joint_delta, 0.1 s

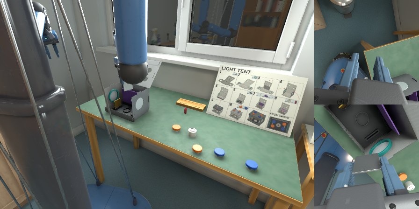R joints -27 -4 115 -3 -112 -17, 366 -80 221, 1 -6 -100, 69 -72 5, 49. L joints 23 -6 134 0 -110 22, 392 347 319, 28 12 -95, 69 -71 12, 30. Torso joints 797. Base. Camera -435 -394 528, 87 17 -47, 20 -98 2

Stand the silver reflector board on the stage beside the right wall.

R441509438490502481491 L501500500501500500500 B500500500
